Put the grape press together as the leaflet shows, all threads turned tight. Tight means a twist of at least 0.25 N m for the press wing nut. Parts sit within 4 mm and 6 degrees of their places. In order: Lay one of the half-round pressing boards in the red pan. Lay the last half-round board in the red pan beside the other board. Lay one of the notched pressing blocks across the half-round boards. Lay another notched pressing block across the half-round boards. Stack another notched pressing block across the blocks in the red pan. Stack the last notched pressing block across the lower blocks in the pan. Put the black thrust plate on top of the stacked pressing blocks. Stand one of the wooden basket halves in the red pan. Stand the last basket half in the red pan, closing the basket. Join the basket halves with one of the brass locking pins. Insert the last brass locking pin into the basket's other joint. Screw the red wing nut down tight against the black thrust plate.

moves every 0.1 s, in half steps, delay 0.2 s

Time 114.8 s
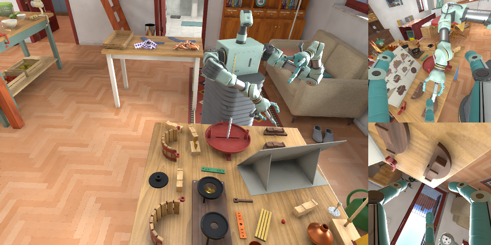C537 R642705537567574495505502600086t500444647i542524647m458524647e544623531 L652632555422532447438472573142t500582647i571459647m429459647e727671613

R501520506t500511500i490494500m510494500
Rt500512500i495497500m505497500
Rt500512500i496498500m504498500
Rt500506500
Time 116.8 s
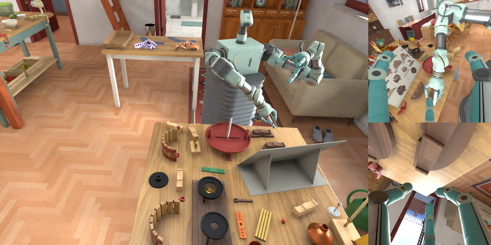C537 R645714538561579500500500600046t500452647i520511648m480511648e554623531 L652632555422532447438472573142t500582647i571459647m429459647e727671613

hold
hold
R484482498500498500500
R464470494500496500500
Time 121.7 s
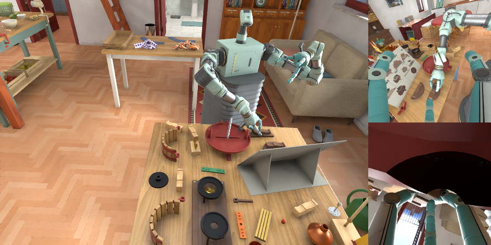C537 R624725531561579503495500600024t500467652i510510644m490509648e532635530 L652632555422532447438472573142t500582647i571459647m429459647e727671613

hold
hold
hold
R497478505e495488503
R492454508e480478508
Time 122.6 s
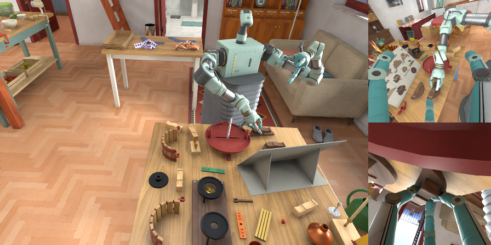C537 R623721531561579503495500600021t500467652i509507646m489506647e529633531 L652632555422532447438472573142t500582647i571459647m429459647e727671613

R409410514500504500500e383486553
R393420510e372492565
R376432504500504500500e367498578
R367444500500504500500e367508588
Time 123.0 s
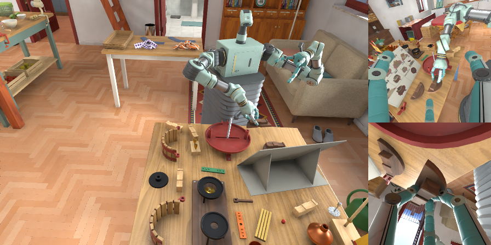C537 R614705533561579502496500600021t500467652i509506646m489506647e514629537 L652632555422532447438472573142t500582647i571459647m429459647e727671613

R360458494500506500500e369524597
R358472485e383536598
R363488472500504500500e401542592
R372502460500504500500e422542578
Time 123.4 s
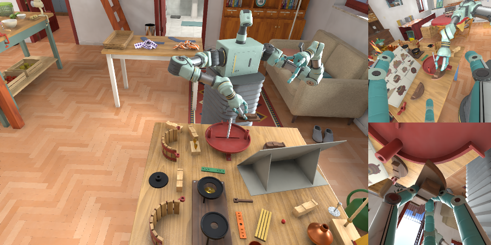C537 R594696533561579500499500600021t500467652i509506646m489506647e492629549 L652632555422532447438472573142t500582647i571459647m429459647e727671613

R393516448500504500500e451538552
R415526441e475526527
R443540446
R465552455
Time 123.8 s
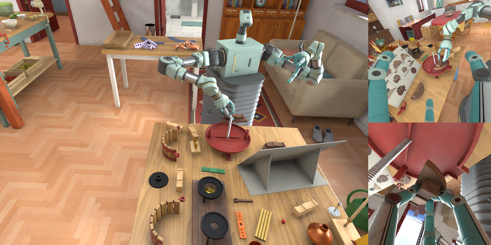C537 R574695527561579499501500600021t500467652i509506646m490506647e478636563 L652632555422532447438472573142t500582647i571459647m429459647e727671613

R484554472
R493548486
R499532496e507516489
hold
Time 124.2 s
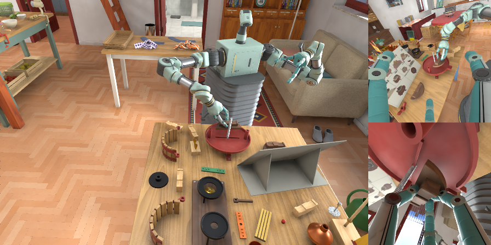C537 R566703519561579499502500600021t500467652i509506646m490506647e477639563 L652632555422532447438472573142t500582647i571459647m429459647e727671613

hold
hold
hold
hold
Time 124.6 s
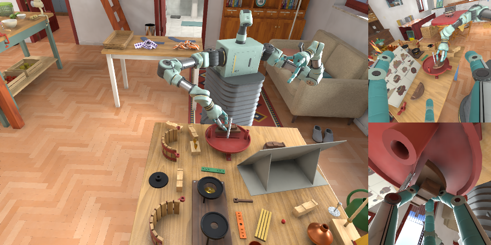C537 R566707518561579499502500600021t500467652i509506646m490506647e478641562 L652632555422532447438472573142t500582647i571459647m429459647e727671613

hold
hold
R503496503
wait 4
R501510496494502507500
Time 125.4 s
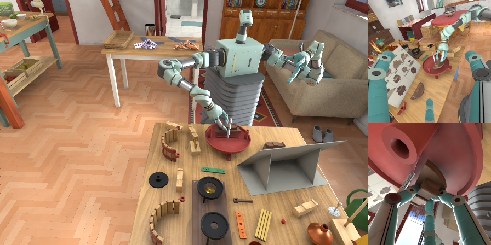C537 R567707518561579499502500600021t500467652i509506646m490506647e478641562 L652632555422532447438472573142t500582647i571459647m429459647e727671613

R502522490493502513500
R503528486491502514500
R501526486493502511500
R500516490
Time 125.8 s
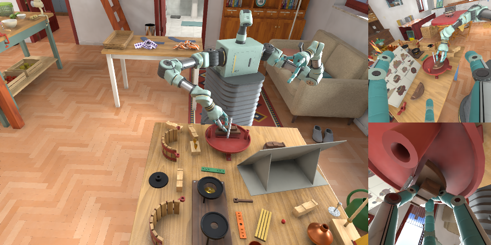C537 R567709517558581496503503600021t500467652i509506646m490506647e479641561 L652632555422532447438472573142t500582647i571459647m429459647e727671613

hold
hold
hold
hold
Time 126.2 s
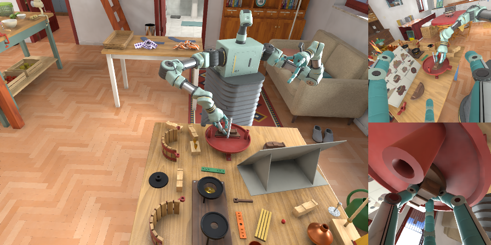C537 R567712515555583494503505600021t500467652i509506646m489506647e481641559 L652632555422532447438472573142t500582647i571459647m429459647e727671613

Rt500490498i506503499m494503499
Rt500493497
Rt500493497
R501498502t500488498i505504499m494504500
Rt500490501i506504500m492505501
Rt500494501i508505501m494504501
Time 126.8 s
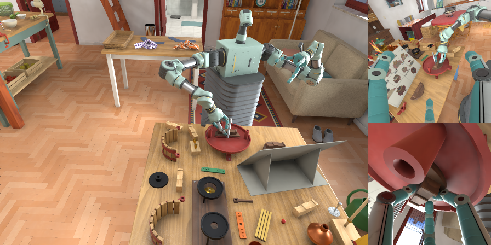C537 R567712515555583494503505600031t500461649i512508644m485508646e481641559 L652632555422532447438472573142t500582647i571459647m429459647e727671613

Ri511507504m497502501
Rt500501501i512507505
Ri512506504
Ri512505504
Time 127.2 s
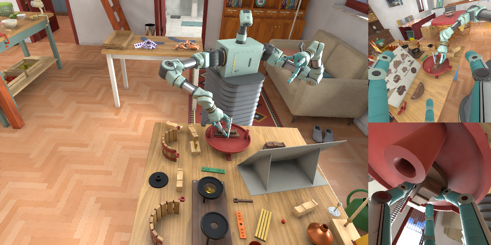C537 R567712515555583494503505600045t500451650i515510643m478512646e481641559 L652632555422532447438472573142t500582647i571459647m429459647e727671613

hold
Ri510503504
Ri509502504
Ri508501503
R497498503i507501503
R497478503i507501503
R500454502
R500432502i506501503
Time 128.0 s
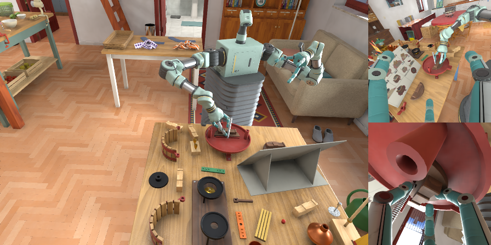C537 R567712515555583494503505600046t500452651i516511644m478512647e481641559 L652632555422532447438472573142t500582647i571459647m429459647e727671613

R501418502t500504498i500501501
R501416504t500508497i498500500m499501500
R501416504t500509497i497500499
R501418502t500507498
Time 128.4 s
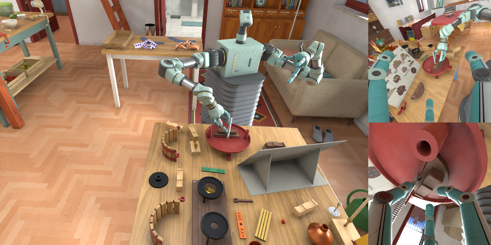C537 R567704515555583494503505600049t500453650i523512647m478512647e479639561 L652632555422532447438472573142t500582647i571459647m429459647e727671613

R501418502e504470501
R506416501t500503499
R512414501
R527410498
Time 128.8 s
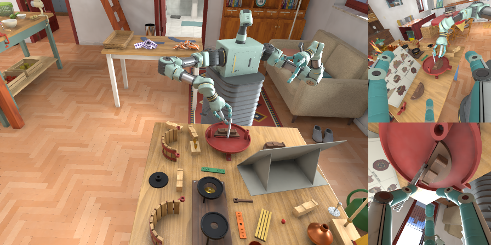C537 R567692515555583494503505600042t500463647i521512646m477513647e479636562 L652632555422532447438472573142t500582647i571459647m429459647e727671613

R545408494500498502500
R571420488501496502500
R596438483501494502500e580438437
R620470479504494501500e600444425
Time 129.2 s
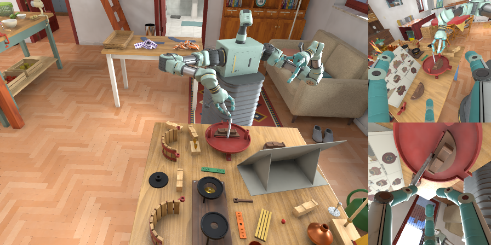C537 R570679515555583494503505600041t500464647i520512646m477513647e481630561 L652632555422532447438472573142t500582647i571459647m429459647e727671613

R637498476504494501500e616454418
R641528475504494501500e622476415
R639550475502494500500e626496418
R633568475502494500500e624514424
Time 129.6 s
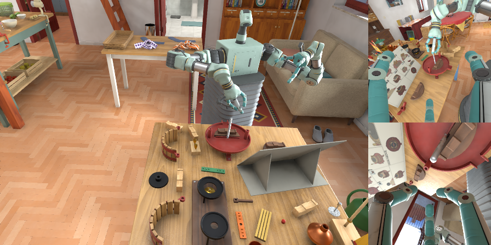C537 R586672512554584497500503600041t500464647i520512646m477513647e494621551 L652632555422532447438472573142t500582647i571459647m429459647e727671613

R628580478500494500500e625528430
R622588479500494500500e624540436
R618594480500494500500e622548444
R611602481
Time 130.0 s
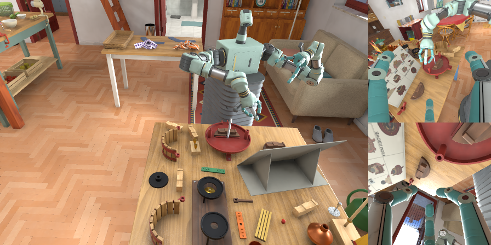C537 R607681508553585501497501600041t500464647i520512646m477513647e513621539 L652632555422532447438472573142t500582647i571459647m429459647e727671613

R603608481502496500500
R588606485
R569598487500498500500
R549582493
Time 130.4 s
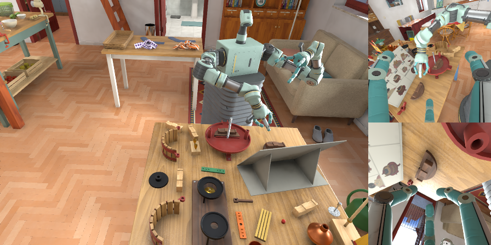C537 R625697504553585503494501600041t500464647i520512646m477513647e531629531 L652632555422532447438472573142t500582647i571459647m429459647e727671613

R532562495e543548491
R517536498e530528495
R506518499e517514498
hold
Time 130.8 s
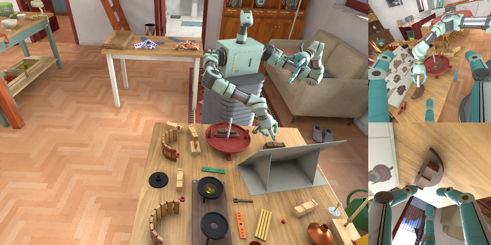C537 R634711503553585504493500600041t500464647i520512646m477513647e542639528 L652632555422532447438472573142t500582647i571459647m429459647e727671613

R499500504
hold
hold
hold
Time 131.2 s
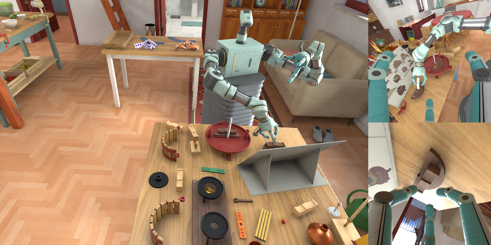C537 R635713502553585503493501600041t500464647i520512646m477513647e543640528 L652632555422532447438472573142t500582647i571459647m429459647e727671613

hold
R498498501
R496498501
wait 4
Rt500485500i494497501m506497501
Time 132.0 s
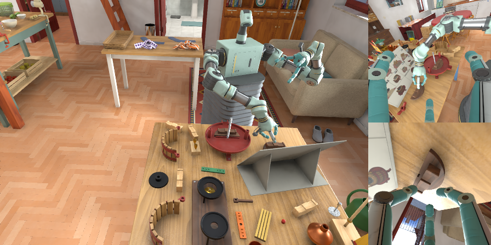C537 R635714502553585503493501600041t500464647i520512646m477513647e543640528 L652632555422532447438472573142t500582647i571459647m429459647e727671613

hold
Ri494497501m506497501
Ri493496500m507496500
Ri495496499m508495499
Ri496497499
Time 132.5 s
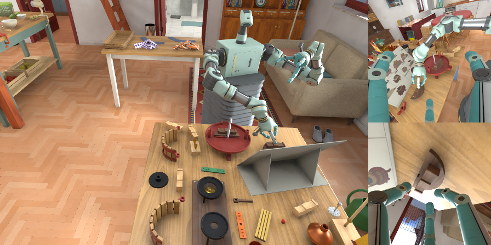C537 R635714502553585503493501600043t500450647i515509647m482511648e543640528 L652632555422532447438472573142t500582647i571459647m429459647e727671613

hold
hold
hold
R501514502
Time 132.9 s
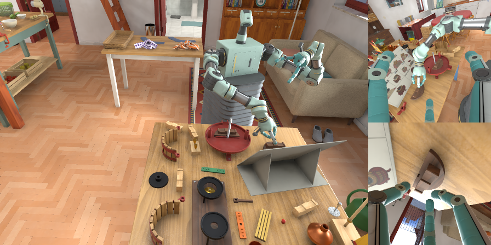C537 R635714502553585503493501600033t500449647i510506647m490506647e543640528 L652632555422532447438472573142t500582647i571459647m429459647e727671613

R505532503502498500500
R508550502
R508556500
R505550497500500498500
R501540496
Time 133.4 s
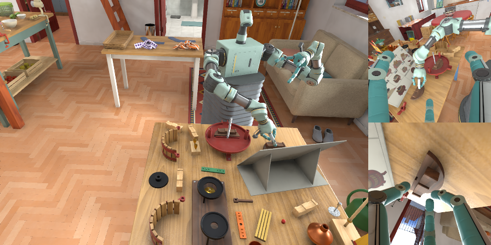C537 R636719502552585505492500600033t500449647i510506647m490506647e544643528 L652632555422532447438472573142t500582647i571459647m429459647e727671613

R499526498
hold
hold
Ri502500501
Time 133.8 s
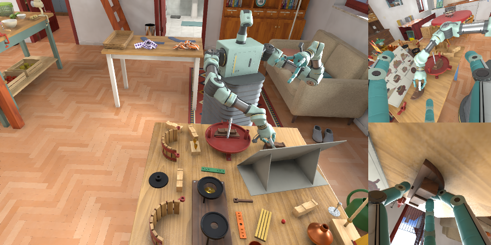C537 R636725502553585505492499600033t500449647i509506646m490506647e546649528 L652632555422532447438472573142t500582647i571459647m429459647e727671613

Ri504501502
Ri506501503
Rt500511500i507502502
Rt500511502i508502501
Rt500507503m500500499
R500500502t500507503i508503501m499499499
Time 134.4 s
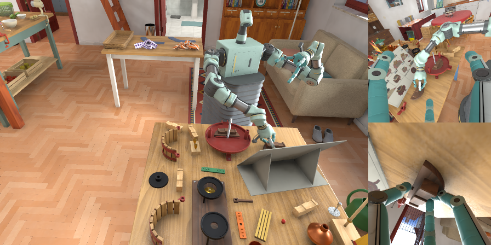C537 R636725502553585505492500600029t500455647i509506646m490506647e546650528 L652632555422532447438472573142t500582647i571459647m429459647e727671613

Rt500510502i508503502
Rt500512501i508503504
Rt500514499i505501503m499498500
Rt500517497i501499502
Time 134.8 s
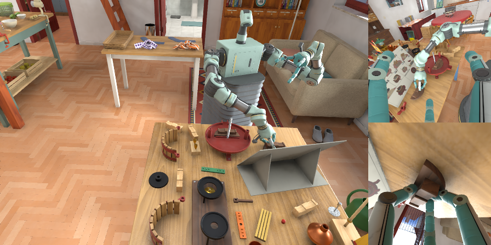C537 R637725501553585504492500600025t500463651i511507644m490506646e546650528 L652632555422532447438472573142t500582647i571459647m429459647e727671613

Rt500518497i500496502m499495501
Rt500517496i498493500m499493500
Ri499491500m500490499
hold
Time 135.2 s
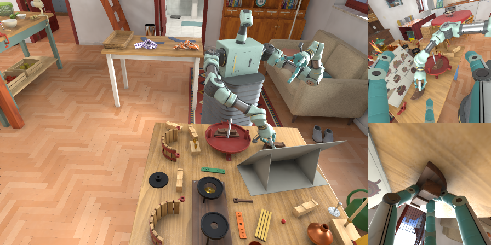C537 R636725501553585504492500600024t500467652i509509646m489509648e546649528 L652632555422532447438472573142t500582647i571459647m429459647e727671613

hold
R499498504e508496500 L500494502
R499490504e508488500 L500486502e498488500
R499474504e508472500 L498470501e498474500
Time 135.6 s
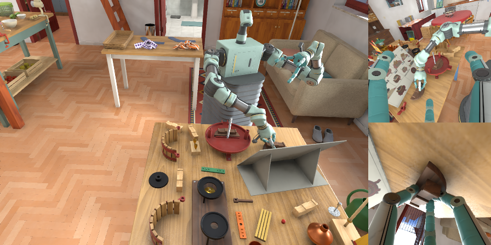C537 R636725501553585504492500600024t500466652i508508647m489508648e546649528 L652632555422532447438472573142t500582647i571459647m429459647e727671613

R500454502e506458499 L498452501e498456500
R498434501e504444499 L497436503e499442498
R498420501e502436500 L497424503e499430494
R497426503e502440500 L497430503e499434496
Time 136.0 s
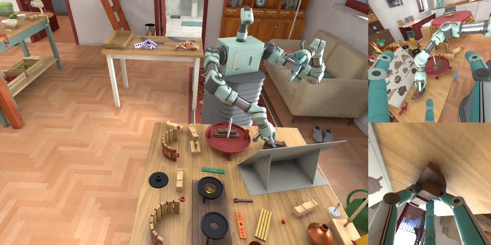C537 R637721501553585505492500600024t500466652i508508647m488508648e546646528 L652628555422532447438472573142t500582647i571459647m429459647e727668613

R497430503e504442501 L498432501e499436496
R498436501e504446499 L498438501e499442498
R500440502e506448499 L498442501e498446500
R500440502e506448499 L497440503e498444500
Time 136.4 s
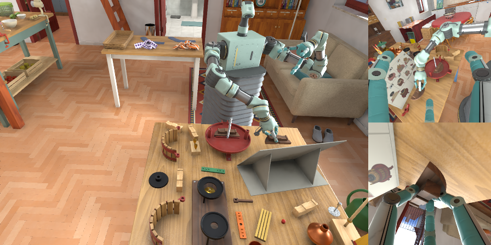C537 R636710502553585505492500600024t500466652i508508647m488508648e546635528 L652617555422532447438472573142t500582647i571459647m429459647e727657612

R499438504e506446499 L497438503e500444500
R497440503e504448499 L499440504e500444500
R497442503e504452499 L500444502e500448500
R498446501e504456499 L500448502e498452500
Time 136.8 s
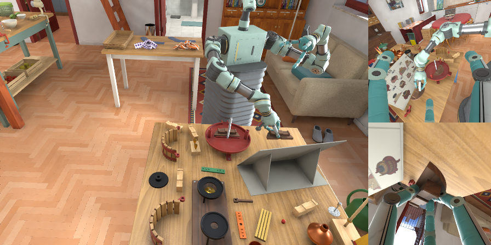C537 R636701501553585505492500600024t500466652i508508647m488508648e546626528 L652608555422532447438472573142t500582647i571459647m429459647e727648612

R500448502e506456499 L498450501e498454501
R500456502e508460500 L498456501e497460503
R500470502 Le497472503
L497484503
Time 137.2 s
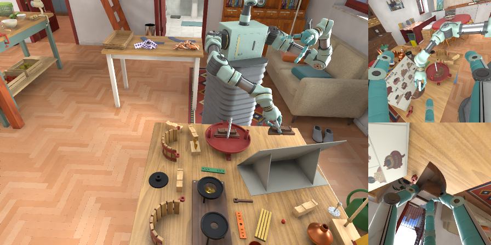C537 R636693501553585505492500600024t500466652i508508647m488508648e546618528 L652600555422532447438472573142t500582647i571459647m429459647e727640612

R497494503
hold
hold
hold
